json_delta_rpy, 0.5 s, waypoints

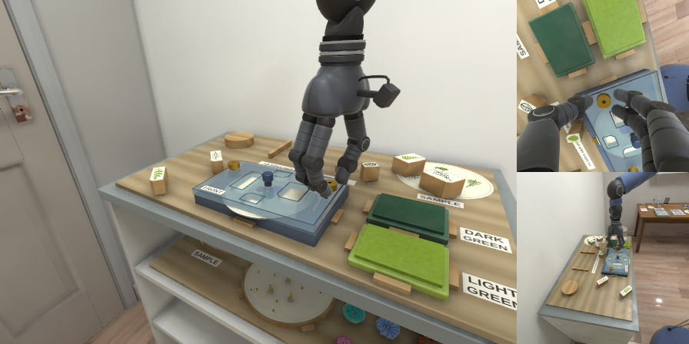R 698 -439 76, -1 0 -100, -94 34 1, 32, tips 0 -28 176, 15 27 178, -15 27 178. Camera 321 -587 276, 70 57 -43, 61 -79 -5

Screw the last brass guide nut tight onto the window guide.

{"arm": {"position": {"x": -2.5, "y": -1.8, "z": 0.0}, "rotation": {"roll": -0.4, "pitch": -0.2, "yaw": -56.1}, "thumb": {"thumb_x": 0.0, "thumb_y": -0.7, "thumb_z": 0.1}, "index": {"index_x": 0.0, "index_y": 0.3, "index_z": -0.1}, "middle": {"middle_x": 0.0, "middle_y": -0.4, "middle_z": 0.1}}}
